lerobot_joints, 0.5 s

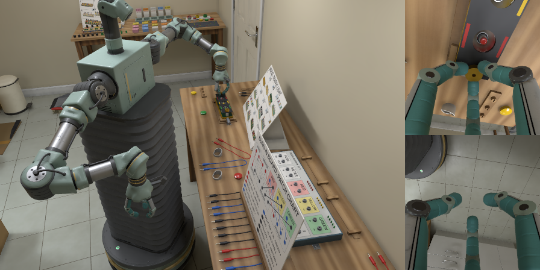R joints 16 74 -30 131 106 -111 157, 302 -383 108, -2 -2 -100, 29 -96 2, 35, tips 0 -25 147, 22 13 147, -22 13 147. L joints 81 99 -111 97 -112 70 -123, 250 618 71, 0 0 -100, -21 -98 0, 19, tips 0 17 146, 12 -8 146, -19 -10 147. Torso joints 432. Base. Camera 838 -1031 1016, -33 74 -58, 93 37 -4
{"right_j1.pos": 15.6, "right_j2.pos": 74.4, "right_j3.pos": -29.9, "right_j4.pos": 131.3, "right_j5.pos": 105.8, "right_j6.pos": -111.4, "right_j7.pos": 156.9, "right_grip.pos": 25, "right_thumb_x.pos": 0.0, "right_thumb_y.pos": -25.4, "right_thumb_z.pos": 147.0, "right_index_x.pos": 21.8, "right_index_y.pos": 13.4, "right_index_z.pos": 146.8, "right_middle_x.pos": -22.3, "right_middle_y.pos": 13.1, "right_middle_z.pos": 146.9, "left_j1.pos": 80.5, "left_j2.pos": 98.9, "left_j3.pos": -111.3, "left_j4.pos": 97.0, "left_j5.pos": -111.5, "left_j6.pos": 69.7, "left_j7.pos": -123.1, "left_grip.pos": 14, "left_thumb_x.pos": 0.0, "left_thumb_y.pos": 17.3, "left_thumb_z.pos": 145.9, "left_index_x.pos": 11.7, "left_index_y.pos": -8.3, "left_index_z.pos": 145.8, "left_middle_x.pos": -19.0, "left_middle_y.pos": -9.5, "left_middle_z.pos": 146.5, "t1.pos": 431.9, "forward.pos": 0.0, "left.pos": 0.0, "turn_left.pos": 0.0}

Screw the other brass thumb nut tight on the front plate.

{"right_j1.pos": 15.5, "right_j2.pos": 74.4, "right_j3.pos": -29.9, "right_j4.pos": 131.3, "right_j5.pos": 105.8, "right_j6.pos": -111.4, "right_j7.pos": 156.9, "right_grip.pos": 25, "right_thumb_x.pos": 0.0, "right_thumb_y.pos": -25.4, "right_thumb_z.pos": 147.0, "right_index_x.pos": 22.0, "right_index_y.pos": 13.3, "right_index_z.pos": 147.0, "right_middle_x.pos": -22.3, "right_middle_y.pos": 13.2, "right_middle_z.pos": 147.0, "left_j1.pos": 76.7, "left_j2.pos": 98.6, "left_j3.pos": -108.2, "left_j4.pos": 97.2, "left_j5.pos": -110.9, "left_j6.pos": 69.0, "left_j7.pos": -154.5, "left_grip.pos": 3, "left_thumb_x.pos": 0.0, "left_thumb_y.pos": 3.6, "left_thumb_z.pos": 139.4, "left_index_x.pos": -2.0, "left_index_y.pos": 4.5, "left_index_z.pos": 135.4, "left_middle_x.pos": 2.2, "left_middle_y.pos": -1.8, "left_middle_z.pos": 135.3, "t1.pos": 431.9, "forward.pos": 0.0, "left.pos": 0.0, "turn_left.pos": 0.0}
